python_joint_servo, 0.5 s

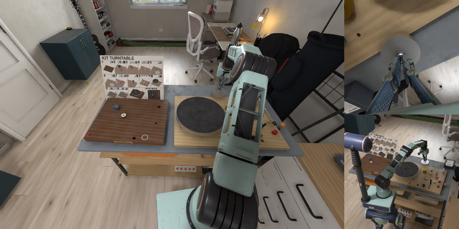R joints 29 58 11 51 -11 57 5, 700 -309 92, 23 -11 -97, 42 91 0, 7. Torso joints 355. Base. Camera -1 124 640, 66 -9 -74, -14 -99 0
arm.servo_j([0.510, 1.013, 0.187, 0.891, -0.195, 0.990, 0.092])
arm.gripper.move(0.007)
torso.move(0.355)
base.move(0.000, 0.000, 0.000)

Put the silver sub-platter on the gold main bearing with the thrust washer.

arm.servo_j([0.494, 0.854, 0.243, 1.015, -0.220, 1.033, 0.104])
arm.gripper.move(0.000)
